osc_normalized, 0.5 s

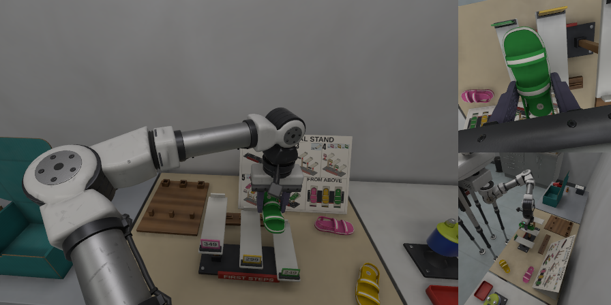R 642 -99 250, -1 0 -100, -1 100 0, 46. Base. Camera 259 1 671, 83 1 -56, 2 -100 0

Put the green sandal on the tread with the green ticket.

[0.027, -0.293, -0.605, -0.007, 0.007, -0.081, 0.18, 0.000, 0.000, 0.000]
